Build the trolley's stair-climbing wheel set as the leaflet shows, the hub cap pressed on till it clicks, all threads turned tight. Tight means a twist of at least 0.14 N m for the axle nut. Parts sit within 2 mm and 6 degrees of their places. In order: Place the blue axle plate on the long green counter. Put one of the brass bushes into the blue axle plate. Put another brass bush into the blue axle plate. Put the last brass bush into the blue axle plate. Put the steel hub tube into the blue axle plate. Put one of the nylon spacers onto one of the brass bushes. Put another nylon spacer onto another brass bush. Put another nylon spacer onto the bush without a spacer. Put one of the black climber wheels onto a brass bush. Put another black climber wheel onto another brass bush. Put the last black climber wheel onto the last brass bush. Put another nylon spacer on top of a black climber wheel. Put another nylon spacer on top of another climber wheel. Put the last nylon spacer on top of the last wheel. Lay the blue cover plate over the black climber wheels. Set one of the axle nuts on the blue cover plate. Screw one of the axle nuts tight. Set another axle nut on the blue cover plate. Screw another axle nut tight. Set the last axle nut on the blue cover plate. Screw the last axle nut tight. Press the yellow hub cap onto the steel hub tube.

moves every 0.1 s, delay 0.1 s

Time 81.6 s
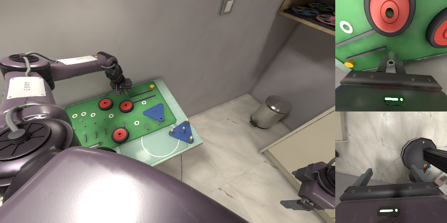C555 R600629260500600500430500429110e621535194 L430660401500596529400500500021e404559319 E530554

L496509495500500500519
L500505499
L501500499
hold
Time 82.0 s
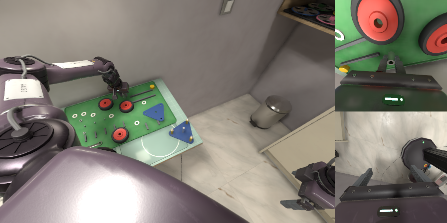C555 R600629260500600500430500429110e621535194 L427664398500596529400500500021e403560317 E530554

hold
hold
L500498499
L500492496497500500500
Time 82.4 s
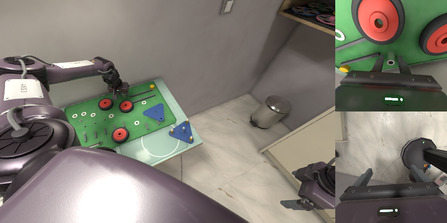C555 R600629260500600500430500429110e621535194 L427664398500596529400500500040e402560317 E530554

L500485494493500500500
L500483494487500500500
L500484496483500500500
L501485501484500500500
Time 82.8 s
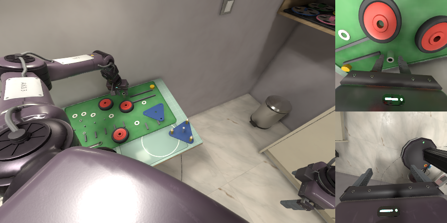C555 R600629260500600500430500429110e622535194 L427659397500598518400500500040e405559320 E530554

L502488504488500500500
L501492502493500500500
L500496499
hold
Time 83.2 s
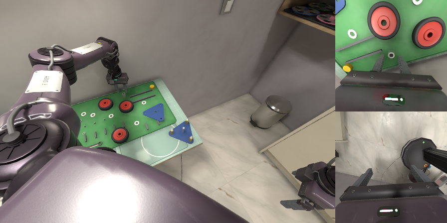C555 R600629260499600500430500429110e621535193 L427654398501600500400501500040e418560328 E530554

hold
hold
hold
hold
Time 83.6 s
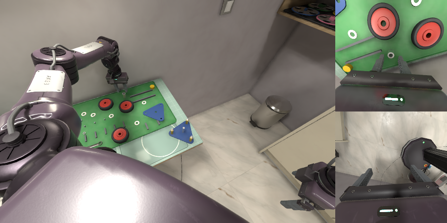C555 R600629260500600500430500429110e621535194 L427654398500600500400500500040e419560329 E530554

L500499498
hold
hold
L501507498
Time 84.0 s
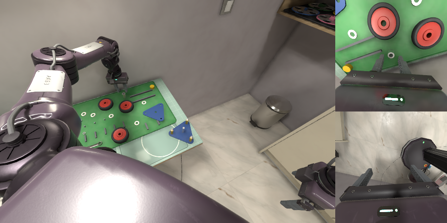C555 R600629260500600500430500429110e621535193 L427654398500600500400500500040e419560328 E530554

L502515498
L501517499
L501515499
L500512498
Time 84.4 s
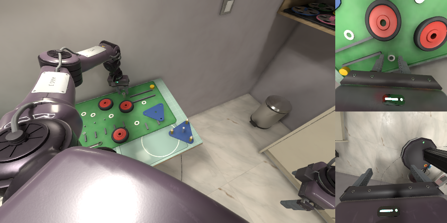C555 R600629260500600500430500429110e621535194 L427660398500600500400500500040e422563329 E530554

L500507498
L500502498
hold
L500499498500500501460
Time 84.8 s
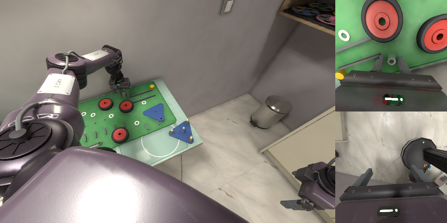C555 R600629260500600500430500429110e621535193 L427664398500600500400500500040e423565329 E530554

hold
hold
hold
hold
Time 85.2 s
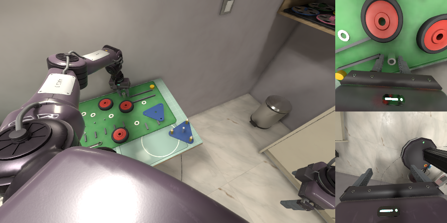C555 R600629260500600500430500429110e621535193 L427664398500600500400500500040e424565330 E530554

hold
hold
hold
hold
hold
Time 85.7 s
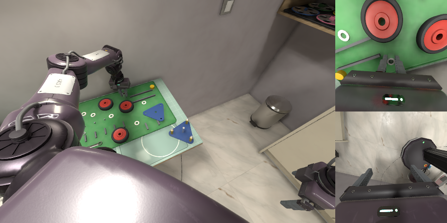C555 R600629260500600500430500429110e621535194 L427664398500600500400500500021e424565330 E530554

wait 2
L500485498e496489499
L501470497
L506460493500501499500
L513457489500503499500
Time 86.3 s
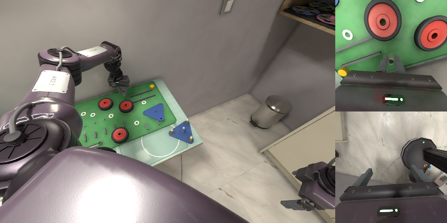C555 R600629260500600500430500429110e621535193 L427657398500600500400500500021e420560329 E530554

L525466481500505500500
L536480473500508501500
L542490470500510500500
L543495469499511500500
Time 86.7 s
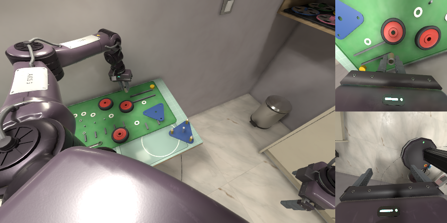C555 R600629260500600500430500429110e621535194 L438643390499600501400499508021e411554324 E530554

L543498468499512500500e502497501
L543498468500512499500
L543497469500512499500
L542498469500513500500
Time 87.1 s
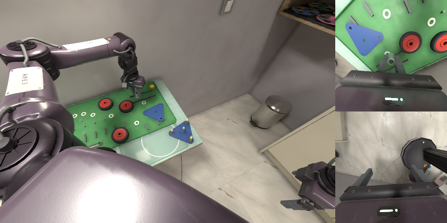C555 R600629260499600500430500429110e621535194 L457642377500600501403500526021e410553324 E530554

L542498468499514500500
L543498469499514500500e519493511
L543498469500514500500e523488513
L542497469500513500500e527484513
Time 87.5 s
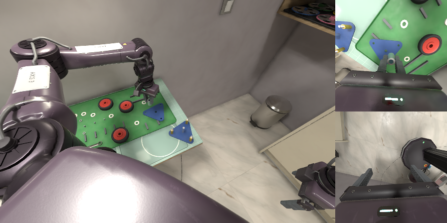C555 R600629260500600500430500429110e621535194 L476642363500600500411500546021e416553327 E530554

L542497468500513499500e530486512
L542497469500513499500e534489512
Re501499502 L542498469500512500500e538490511
L543498470500511500500e541490510
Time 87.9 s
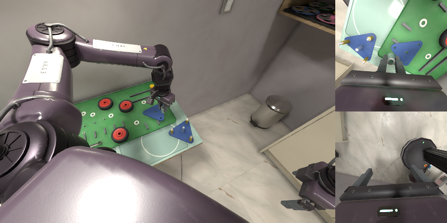C555 R600629260499600500430500429110e621535194 L495641350500600500422500563021e428547332 E530554

L541499470500510500500
L539498471499509499500
L530505476499507500500
L521511484500505500500
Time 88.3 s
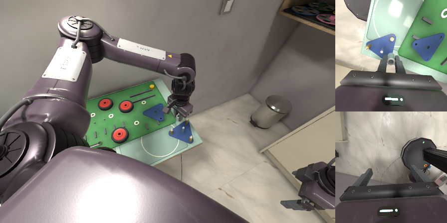C555 R600629260499600500430500429110e621535194 L513641336500600500433500574021e445545336 E530554

L510514492
L501513498
L498511500
L498509500
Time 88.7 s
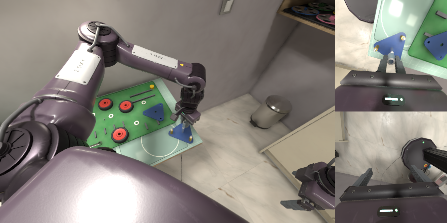C555 R600629260499600500430500429110e621535194 L519647332499600500437499577021e452548336 E530554

hold
L499501499
hold
hold
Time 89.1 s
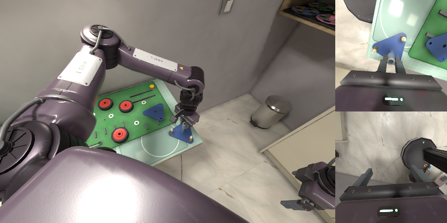C555 R600629260499600500430500429110e621535194 L519649332499600500436500577021e452550336 E530554

hold
hold
L498499500
hold
L498499500
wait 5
L499502500
L498504501e503498500
